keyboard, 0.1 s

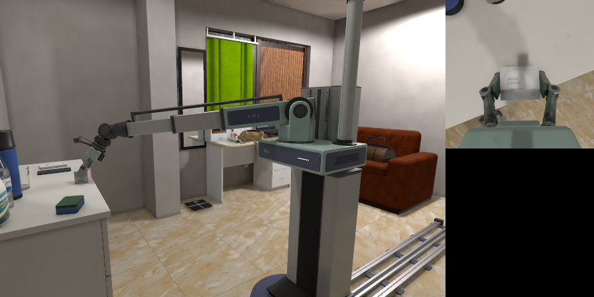R -655 316 1172, -56 82 -13, -23 0 97, 65. Base. Camera 1212, 0 17 99, 100 0 0

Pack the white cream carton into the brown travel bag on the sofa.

> r8 x2
